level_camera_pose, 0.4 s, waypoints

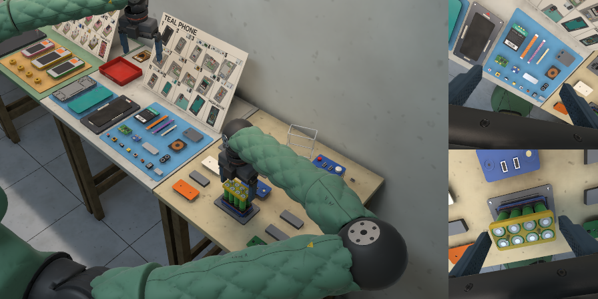R 38 991 829, 0 100 0, 73 0 -68, 96. L -262 786 1217, 0 100 0, 93 0 -37, 110. Camera 1882, 0 71 70, 100 0 0
R510748457500600500573500432096 L435697554500600500593500463110

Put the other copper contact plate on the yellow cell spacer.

R505741459500600500574500432096
